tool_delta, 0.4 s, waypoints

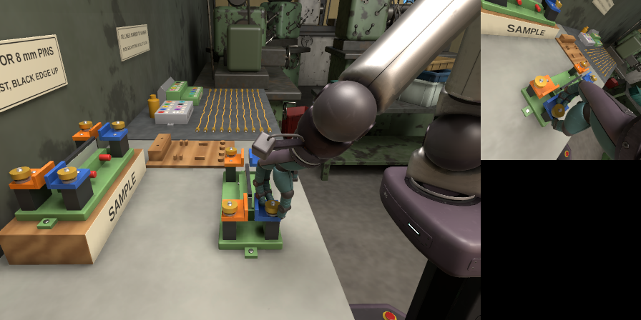R 64 316 457, 0 100 0, -48 0 88, 32, tips 14 23 125, 23 70 126, 6 70 125, -10 42 60, -22 40 53. Base. Camera 408, 0 44 90, 100 -1 0

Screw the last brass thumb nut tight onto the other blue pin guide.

R500500501500500499494t501506500i500494500m501495500r500498506l500499507 B500500500
